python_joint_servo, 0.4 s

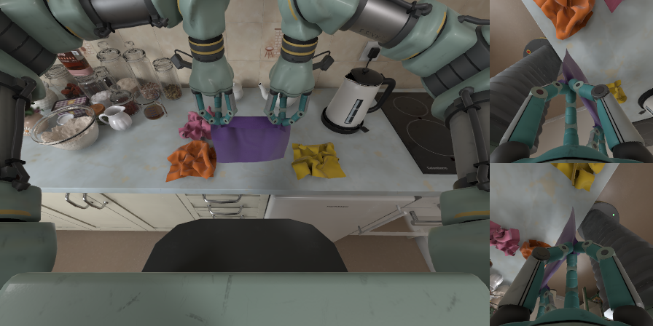R joints 98 27 -76 107 150 -133 -48, 446 -96 1183, 0 0 -100, -100 2 0, 1, tips 0 -4 146, 7 8 146, -9 6 143. L joints 107 24 -88 104 -112 116 41, 449 64 1183, 0 0 -100, 100 -2 0, 0, tips 0 3 146, 0 -10 144, -10 -7 144. Torso joints 465. Base. Head 0 55. Camera 98 -3 1490, 57 0 -82, 0 -100 0
right.servo_j([1.707, 0.465, -1.319, 1.861, 2.626, -2.313, -0.831])
right.gripper.move(0.001)
right.move_thumb(0.000, -0.004, 0.146)
right.move_index(0.007, 0.008, 0.146)
right.move_middle(-0.009, 0.006, 0.143)
left.servo_j([1.861, 0.411, -1.537, 1.810, -1.955, 2.026, 0.720])
left.gripper.move(0.000)
left.move_thumb(0.000, 0.003, 0.146)
left.move_index(0.000, -0.010, 0.144)
left.move_middle(-0.010, -0.007, 0.144)
torso.move(0.465)
base.move(0.000, 0.000, 0.000)
head.move(0.000, 0.961)

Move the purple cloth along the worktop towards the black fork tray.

right.servo_j([1.708, 0.464, -1.320, 1.862, 2.626, -2.312, -0.829])
right.gripper.move(0.040)
right.move_thumb(0.000, 0.027, 0.121)
right.move_index(-0.029, -0.017, 0.109)
right.move_middle(0.022, -0.012, 0.115)
left.servo_j([1.860, 0.414, -1.536, 1.813, -1.956, 2.025, 0.722])
left.gripper.move(0.044)
left.move_thumb(0.000, -0.030, 0.119)
left.move_index(-0.029, 0.016, 0.110)
left.move_middle(0.024, 0.014, 0.112)
base.move(0.000, 0.049, -0.002)
head.move(0.002, 0.959)
